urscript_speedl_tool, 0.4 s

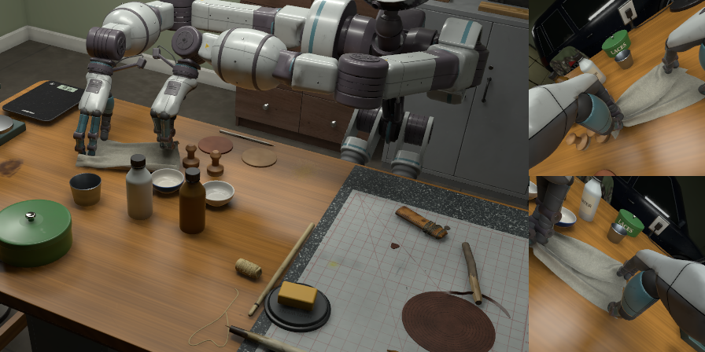R -380 904 1545, 0 100 -3, -24 -3 -97, 75, tips 21 32 153, 30 125 155, 6 128 155. L -197 871 1498, 0 100 -1, 29 1 96, 0, tips 20 -47 154, 29 -63 155, 6 -62 154. Camera 1840, 3 54 84, 100 -6 0

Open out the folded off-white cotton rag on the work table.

speedl(in_tool([-0.001, 0.001, -0.028, 0.00, 0.00, 0.00]), a=5) # right
rq_move(89) # right
set_thumb([0.000, 0.000, 0.000]) # right
set_index([0.000, 0.003, 0.000]) # right
set_middle([0.000, 0.000, 0.000]) # right
speedl(in_tool([0.000, 0.000, 0.000, 0.00, 0.00, 0.00]), a=5) # left
rq_move(255) # left
set_thumb([0.000, 0.000, 0.000]) # left
set_index([0.000, 0.000, 0.000]) # left
set_middle([0.000, 0.000, 0.000]) # left
